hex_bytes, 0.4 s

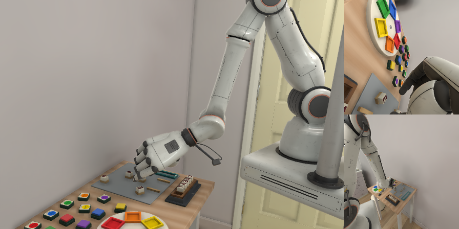R -71 448 919, -54 71 46, -65 0 -76, 26, tips 22 34 177, 21 100 178, 9 62 105, -14 57 94, -30 55 84. Base. Camera 1326, 1 24 97, 100 -6 0

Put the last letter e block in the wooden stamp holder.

82A85887FA1D820A0BCF9800800800800800800800800800800800800800800800800800800
